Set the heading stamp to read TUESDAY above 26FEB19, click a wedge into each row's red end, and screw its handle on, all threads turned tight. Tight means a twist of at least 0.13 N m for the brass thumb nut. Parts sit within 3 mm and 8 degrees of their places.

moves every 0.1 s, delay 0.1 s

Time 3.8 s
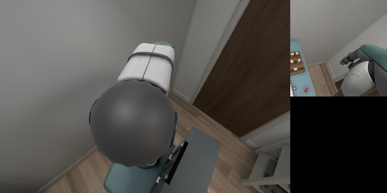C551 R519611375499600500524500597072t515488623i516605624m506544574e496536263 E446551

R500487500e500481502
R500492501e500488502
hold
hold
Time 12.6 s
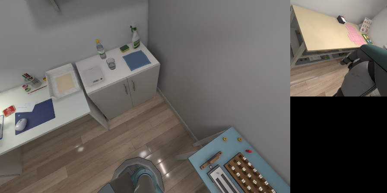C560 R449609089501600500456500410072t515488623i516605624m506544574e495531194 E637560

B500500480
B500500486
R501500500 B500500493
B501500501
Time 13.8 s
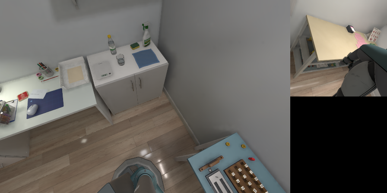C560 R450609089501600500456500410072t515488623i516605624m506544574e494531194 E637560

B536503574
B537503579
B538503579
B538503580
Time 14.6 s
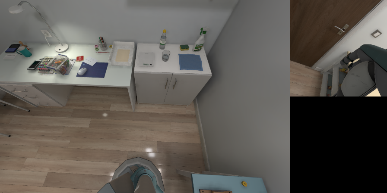C560 R450609089501600500456500410072t515488623i516605624m506544574e494531195 E637560

B530502562
B526502554
B522502546
B518501538
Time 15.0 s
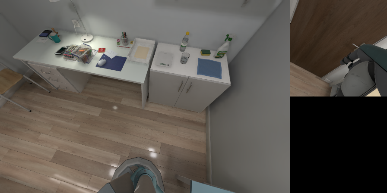C560 R450609089501600500456500410072t515488623i516605624m506544574e494531194 E637560

R499500500 B514501527
B509501519
hold
R499499501
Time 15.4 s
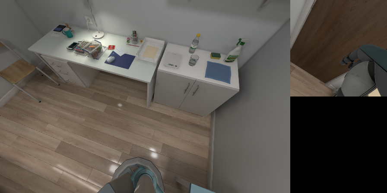C560 R449609089501600500456500410072t515488623i516605624m506544574e494531194 E637560

hold
hold
hold
B500500500 E496500
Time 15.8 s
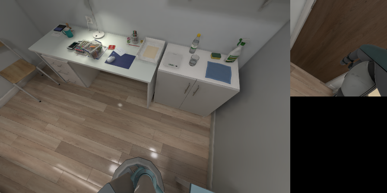C560 R449609089501600500456500410072t515488623i516605624m506544574e495531194 E637560

E482499
E459499
E432498
E404497
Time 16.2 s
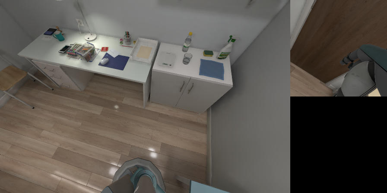C560 R463609085501600500465500406072t515488623i516605624m506544574e498532193 E632560

E379496
E358495
E341495
E330494
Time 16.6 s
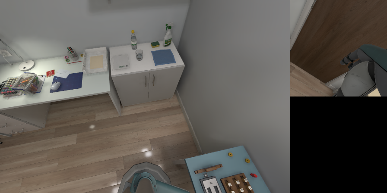C559 R539609086501600500516500401072t515488623i516605624m506544574e516532197 E602559

E324494
E323494
E329494
E341495
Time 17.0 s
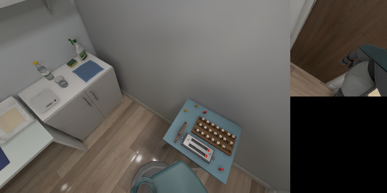C558 R626610152500600501579500439072t515488623i516605624m506544574e533532217 E559558

E358495
E379496
E404497
E432498
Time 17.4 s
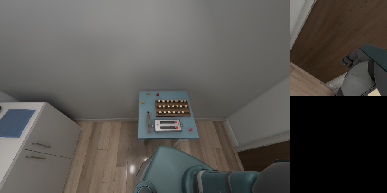C557 R648610237500600501600500494072t515488623i516605624m506544574e534533239 E525556

hold
hold
hold
hold
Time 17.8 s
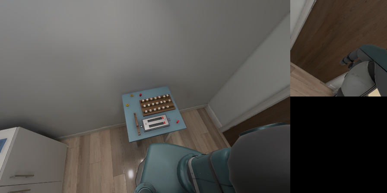C556 R644611263500600501599500512072t515488623i516605624m506544574e532533245 E515556

hold
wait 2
R500501505500499501500t500507501i500488501
R499503512501498502500t500512501i500483501
R498505524502496504500t500513501i500485501
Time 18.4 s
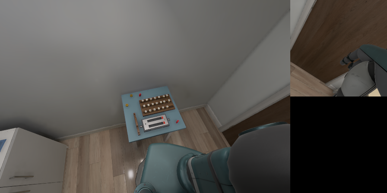C556 R644611264499600501599501513069t515489623i516603624m506544574e532533245 E514556

R496507536502494505500t500513500i500487500
R493509548502492507500t500512500i500486500
R489511557503492509500t500513500i500487500
R484512561502491509500t500513500i500488500
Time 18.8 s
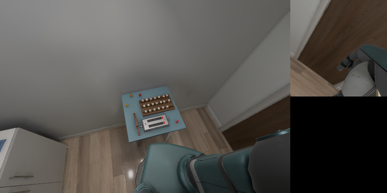C556 R642613278492600503597508521043t515505624i516583625m506544574e538532244 E514556

R479513561501491509500t500511500i500495500
R474513561501491509500t500510500i500496500
R470512561500492509500t500507499i500491498m500500499
R466512559499492509500t500501500i499498500m501500500
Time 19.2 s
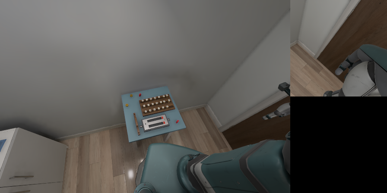C556 R633619302478598502592520534024t515519624i516573625m506543574e548531247 E514556

R462512557498491509500t500507499i500492499m500500499
R457512554498491508500t502520495i503482495m500500497
R453513552497492508500t500504500i500497500m499500500
R450513549496492508500t500495501i499508501m500500501
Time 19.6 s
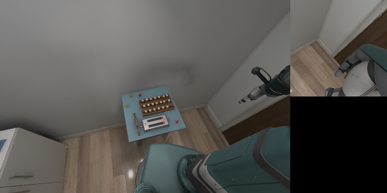C556 R618624324466594495584532544011t515527623i516563624m506543573e555532253 E514556

R447512546496492507500
R444512542495492506500
R441513538494492506500
R439513535494492505500
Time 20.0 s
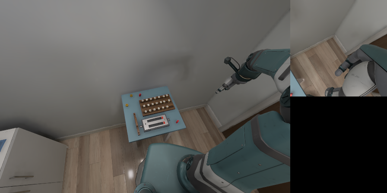C556 R597629342458589484574544551019t515523624i515570625m506543574e558533264 E514556

R437513532494492504500
R435512526493493504500
R434512522492493503500
R433512518493492502500
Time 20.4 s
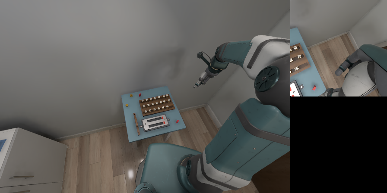C556 R572634355455584470565554554020t515522624i515571625m506543574e557536275 E514556

R434512514493492501500
R443511509493494501500
R454509505495495500500
R469506502497497500500
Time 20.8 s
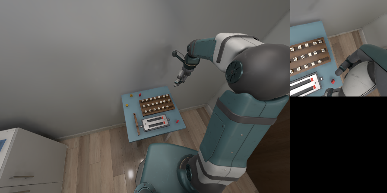C556 R545639360457579456557561554020t515522624i515571625m506543574e550540285 E514556

R483502500498498500500
R493501500
hold
hold
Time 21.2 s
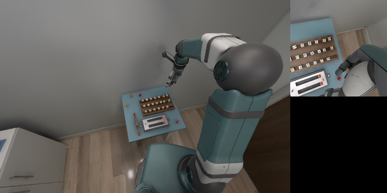C556 R536641361459577452555563554020t515522624i515571625m506543574e547542288 E514556

hold
hold
hold
R498503501499505500500
R495508503498510499500
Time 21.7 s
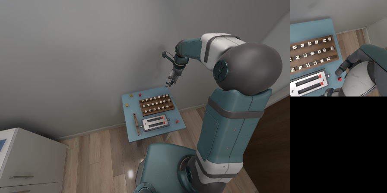C556 R536641361458577452556563554020t515522624i515571625m506543574e547542288 E514556

R489516506496518498500
R484524509494527497500
R479531512492535494500
R475534513491539492500
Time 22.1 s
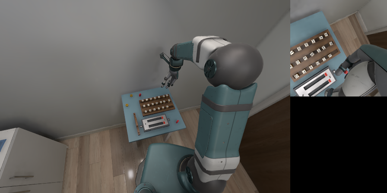C556 R530649364447576462571564529020t515522624i515571625m506543574e545545294 E514556

R472536513491541489500
R472535513492541487500
R471535514493540485500
R471535514494539483500
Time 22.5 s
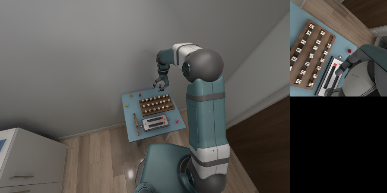C556 R518664371445582485582551474020t515522624i515571625m506543574e538557307 E514556

R470535514495538482500
R471535514496536480500
R474535512497532481500
R479536511498526484500
